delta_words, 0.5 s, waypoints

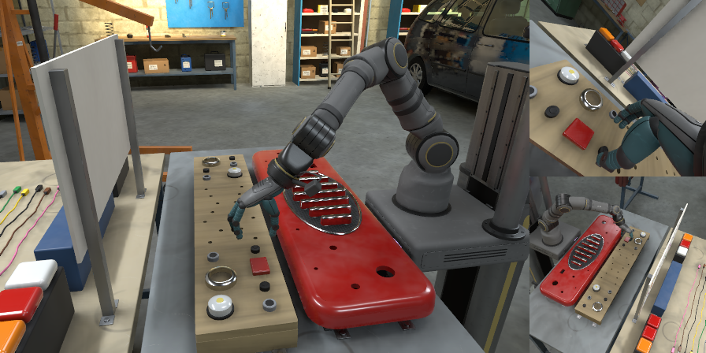R -18 408 648, 0 100 1, -100 0 -5, 51, tips 12 7 104, 18 71 105, 3 71 105. Base. Camera 1374, 0 41 91, 100 0 0

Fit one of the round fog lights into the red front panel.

R left 54 down 12 near 143 tipnear 1 ccw 25 open 1t500500500i500500500m500500500 B500500500
